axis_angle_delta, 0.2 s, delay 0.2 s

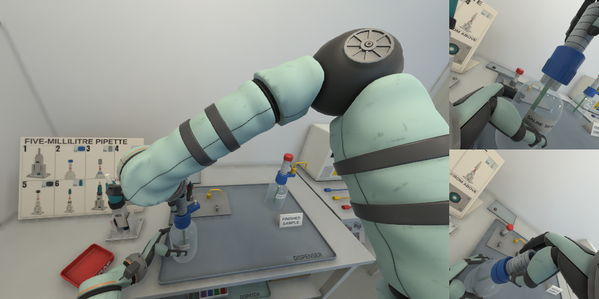R 474 -72 222, 1 -3 -100, 81 -58 2, 36, tips 13 16 105, 18 64 105, 3 64 105. L 474 -68 68, -11 -96 -26, -99 11 0, 75, tips 13 3 104, 18 -86 105, 4 -83 105. Base. Head -25 18. Camera 180 -38 542, 79 -40 -47, -41 -91 8

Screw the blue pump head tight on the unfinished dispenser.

right position: -0.1 -0.1 0.0; rotation: 0.00 0.01 1.00 45.4; gripper: 3.7; thumb: 0.0 -0.1 0.0; index: -0.1 -0.1 0.0; middle: 0.0 0.0 0.0
left position: 0.0 -0.1 0.0; rotation: 0.99 -0.12 -0.04 0.2; gripper: 6.0; thumb: 0.1 -3.4 -0.1; index: 0.0 1.2 0.3; middle: 0.0 1.4 0.0
base: 0.0 0.0 0.0
